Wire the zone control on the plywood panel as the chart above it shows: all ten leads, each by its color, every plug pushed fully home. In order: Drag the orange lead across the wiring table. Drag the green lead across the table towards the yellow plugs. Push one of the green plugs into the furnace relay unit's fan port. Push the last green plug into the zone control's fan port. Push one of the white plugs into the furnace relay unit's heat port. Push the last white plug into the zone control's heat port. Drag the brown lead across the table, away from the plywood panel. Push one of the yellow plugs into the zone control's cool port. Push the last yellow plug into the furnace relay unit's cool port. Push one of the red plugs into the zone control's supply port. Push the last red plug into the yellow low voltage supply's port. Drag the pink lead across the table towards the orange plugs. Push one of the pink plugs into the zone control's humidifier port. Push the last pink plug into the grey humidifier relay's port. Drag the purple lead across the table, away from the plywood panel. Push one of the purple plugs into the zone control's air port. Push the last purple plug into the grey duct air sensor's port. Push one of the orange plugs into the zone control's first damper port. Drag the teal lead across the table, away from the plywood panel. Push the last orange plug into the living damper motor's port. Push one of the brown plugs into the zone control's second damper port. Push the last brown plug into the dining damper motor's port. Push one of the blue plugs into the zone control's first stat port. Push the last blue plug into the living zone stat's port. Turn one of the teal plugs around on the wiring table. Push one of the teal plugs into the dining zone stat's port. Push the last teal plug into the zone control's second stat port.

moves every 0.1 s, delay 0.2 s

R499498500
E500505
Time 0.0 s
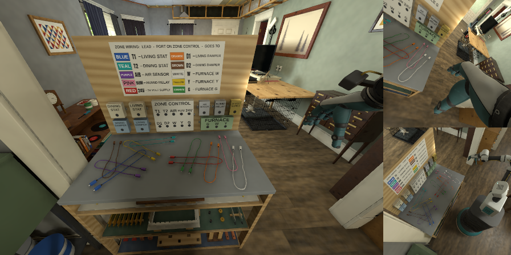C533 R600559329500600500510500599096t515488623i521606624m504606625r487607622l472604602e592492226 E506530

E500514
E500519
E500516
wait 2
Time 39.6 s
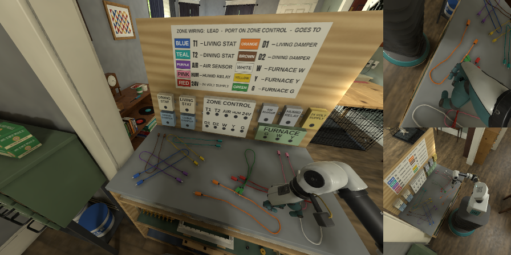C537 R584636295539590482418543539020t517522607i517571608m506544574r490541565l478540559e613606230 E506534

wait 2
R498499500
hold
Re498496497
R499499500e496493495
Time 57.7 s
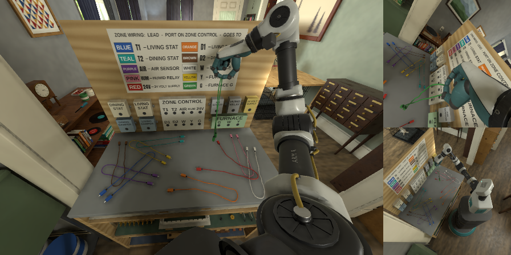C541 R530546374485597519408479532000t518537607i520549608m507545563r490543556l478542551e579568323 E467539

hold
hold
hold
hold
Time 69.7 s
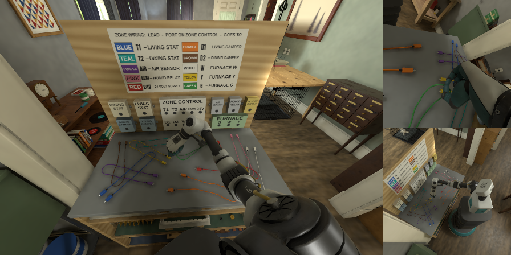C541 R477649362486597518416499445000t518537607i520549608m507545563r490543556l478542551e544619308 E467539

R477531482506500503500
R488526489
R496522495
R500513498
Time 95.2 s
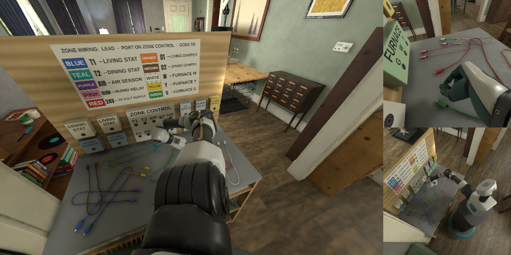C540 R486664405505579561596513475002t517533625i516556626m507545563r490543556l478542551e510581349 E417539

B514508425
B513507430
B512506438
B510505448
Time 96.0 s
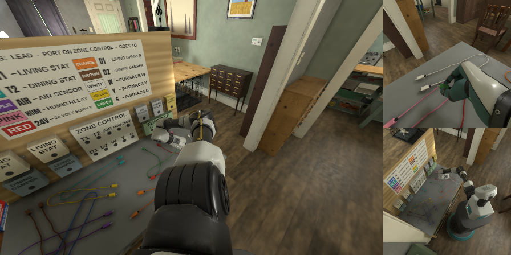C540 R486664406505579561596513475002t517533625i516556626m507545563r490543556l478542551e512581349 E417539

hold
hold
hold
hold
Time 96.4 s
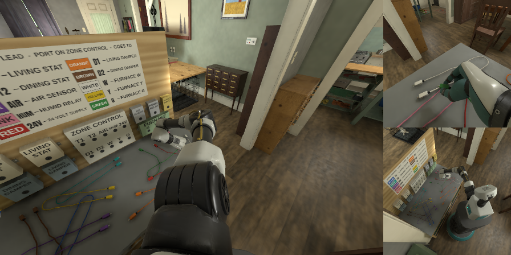C540 R486664405505579561596513475002t517533625i516556626m507545563r490543556l478542551e513581349 E417539

hold
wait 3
R492498504500495502500
R482498509500490504500
R473497513500485507500
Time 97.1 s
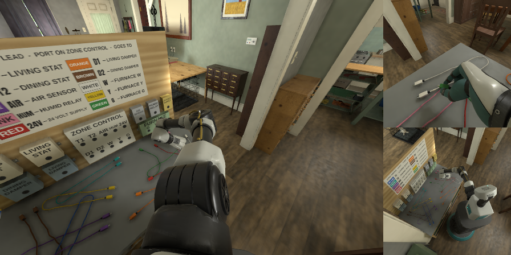C540 R486664405505579561596513475002t517533625i516556626m507545563r490543556l478542551e513581349 E417539

R469497514499483508500
R467496516499482508500t500512497i502488496
R466496515500482508500
R467496514500482508500t500514496i502486495
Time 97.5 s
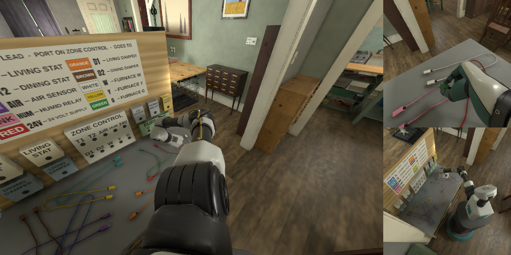C540 R476664410489579560597520491002t517533625i516556626m507545563r490543556l478542551e512580349 E417539

R467496513500481508500t501516495i503484494
R467496512500481509500t501517494i503482493
R467497511500481509500t502519493i504480492
R469498509501482509500t502521492i504478490
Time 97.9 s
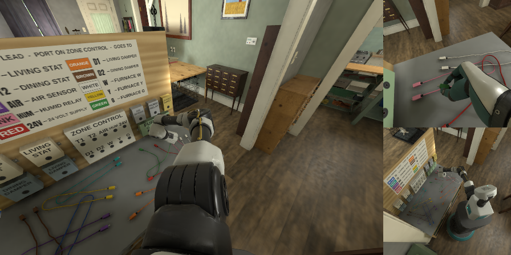C540 R463663416468578554594530513002t516534625i516556626m507545563r490543556l478542551e511580349 E417539

R469498508501482509500
R470498506502482509500
R469497505502482509500t505520492
R470496504503484509500
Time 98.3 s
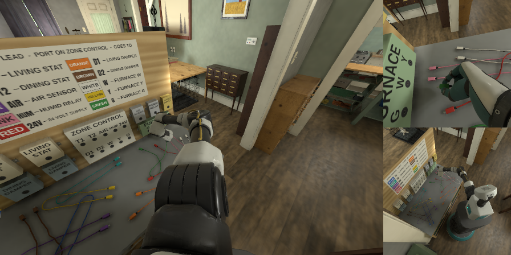C540 R450663420447572544584540535001t514535624i519556626m507545563r490543556l478542551e510581349 E417539

R472494505503486508500
R475492505503490508500
R479490505503493506500
R486492503503496504500t504515496i500485494
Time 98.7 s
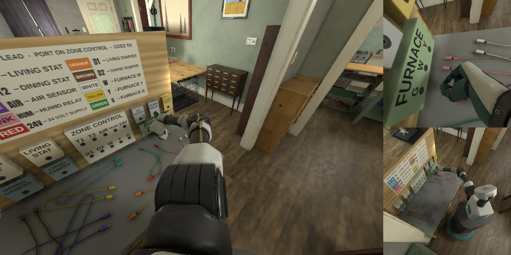C540 R438662422431565533570548553001t515534624i518556626m507545563r490543556l478542551e509585348 E417539

Rt504510497i500490496
hold
Ri502491497
Rt500511497
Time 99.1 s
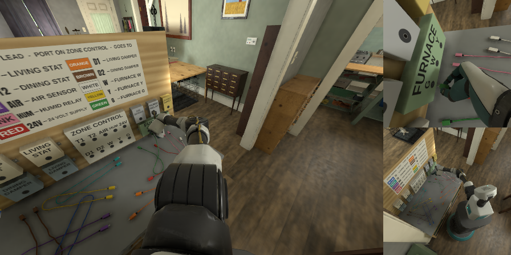C540 R432659424425559530563550560002t517533625i516556626m507545563r490543556l478542551e507588347 E417539

hold
hold
hold
hold
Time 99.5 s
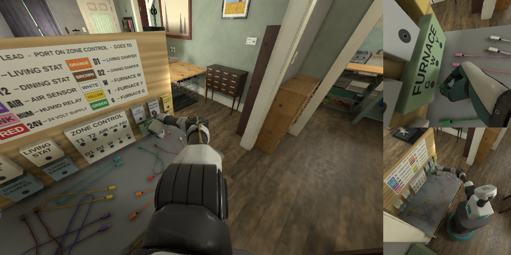C540 R432659424425559530563550560002t518534624i517557626m507545563r490543556l478542551e507588347 E417539

R501498498
hold
Ri501489496
hold
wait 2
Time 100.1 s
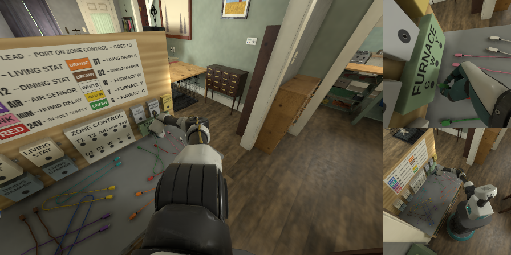C540 R432659424425559530563550560002t518534625i516557626m507545563r490543556l478542551e507587347 E417539

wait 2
R497497502499497499500
R494497505498494498500t499512497i502488496
R493498506
R494499504499497499500
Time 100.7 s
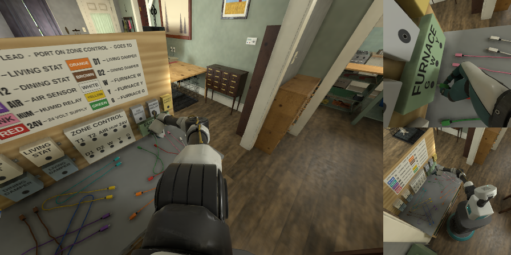C540 R432659424425560529563549560002t518533625i516556626m507545563r490543556l478542551e507588347 E417539

R495498503i502487495
R495497502500500500500
R496498501500501500500
R496498501499503500500
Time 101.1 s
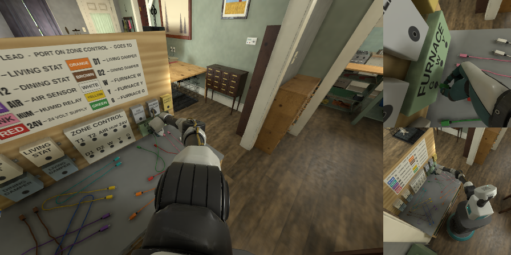C540 R430659427425562524560550562002t517534625i516557626m507545563r490543556l478542551e503591346 E417539

R495497501499503499500
R494497502499503499500t502515495i502486495
R494497502499503499500t503517494i503483494
R494497502t504520493i504480492
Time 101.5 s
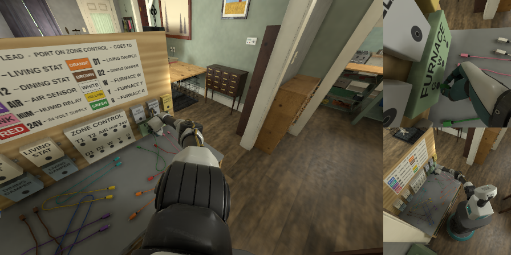C540 R428659428426562525562550560002t515534625i516556626m507545563r490543556l478542551e500592345 E417539

R495497501500502500500t505520492i504477490
R495497500t506522491i505474488
Rt506523491i505473488
Rt506523491
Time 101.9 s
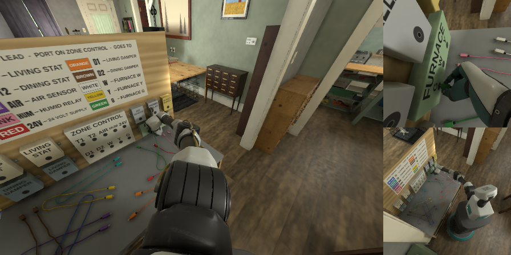C540 R427659429427564526565550557001t514535624i516557626m507545563r490543556l478542551e496593345 E417539

Rt507523491i505474488
hold
hold
R495497498500502499500
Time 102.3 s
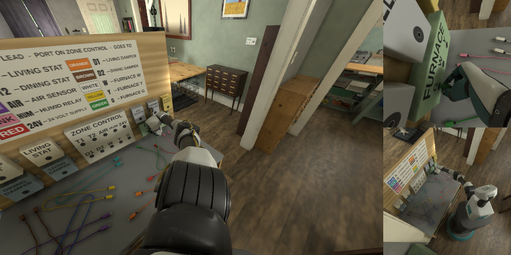C540 R427659429428564527565550557001t514536624i516557626m507545563r490543556l478542551e496593345 E417539

R495496496499504499500
R494496496499505499500
R494496498499504500500
R494496500500502500500
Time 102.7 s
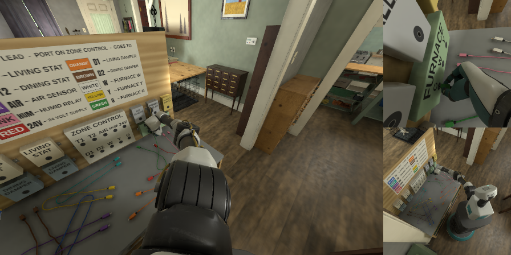C540 R427659429429565528567550555001t515535624i516557626m507545563r490543556l478542551e496593345 E417539

R494496501
R493497503
R492497504
hold
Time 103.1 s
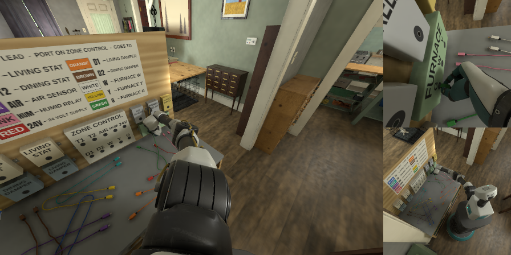C540 R427659429431566530570550552001t515535624i516557626m507545563r490543556l478542551e494593345 E417539

hold
hold
R495497500
hold
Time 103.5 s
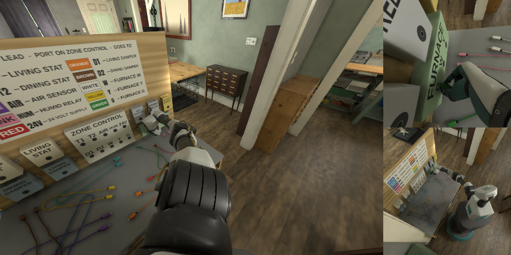C540 R426659430431566530570550552001t515535624i516557626m507545563r490543556l478542551e492593345 E417539

hold
R496497499500500500500t505517494i503480492
R498497498t502506498i501493498
R500498497t500499500i500501500
R503497497t500497500i500503500
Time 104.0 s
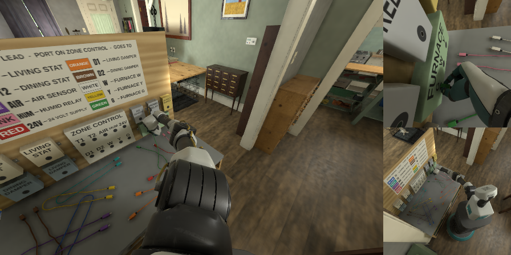C540 R426659429431566530570549552001t515535624i516557626m507545563r490543556l478542551e492593345 E417539

R509494500501501501500t500495500i500504499
R516489505502502501500t500487500i499512499m500498503r500498504l500500503
R523483506502502501500i499511499m500499504r500499504l500499503
R526480504503501501500t500494500i499506500m500499507r500498507l501498506
